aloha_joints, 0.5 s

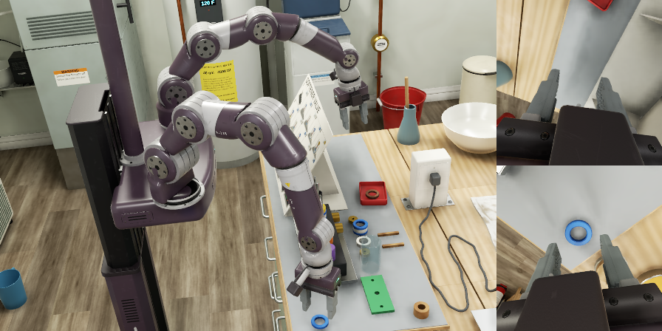R joints 35 39 32 92 0 16 -93, 366 -405 66, 0 0 -100, 84 -54 0, 53. L joints 3 38 30 56 0 49 -84, 590 215 203, 12 0 -99, -98 -17 -12, 51. Torso joints 876. Base. Camera 221 -1419 1131, 1 84 -54, 99 -7 -9
[0.053, 0.670, 0.520, 0.983, 0.005, 0.848, -1.459, 0.54, 0.617, 0.682, 0.565, 1.607, 0.008, 0.282, -1.620, 0.57, 0.876, 0.000, 0.000, 0.000]

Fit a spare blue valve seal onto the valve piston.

[0.053, 0.671, 0.519, 0.982, 0.005, 0.849, -1.459, 0.54, 0.616, 0.721, 0.578, 1.577, 0.012, 0.260, -2.443, 0.57, 0.876, 0.000, 0.000, 0.000]
